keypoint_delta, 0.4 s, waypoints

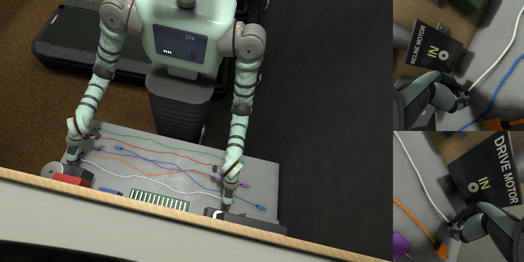R -471 928 262, -30 95 8, -25 0 -97, 11, tips 12 28 105, 20 52 106, 6 52 106. L 226 927 84, 30 95 -7, 23 0 97, 11, tips 12 -28 104, 20 -51 106, 6 -52 105. Base. Camera 960, 8 91 41, 100 -9 0

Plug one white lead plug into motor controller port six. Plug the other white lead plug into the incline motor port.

R531452515489500474502500494t503517494i498491497m499491496 L494456540499498473498498497t503485495i499508497m499508497 B500500500
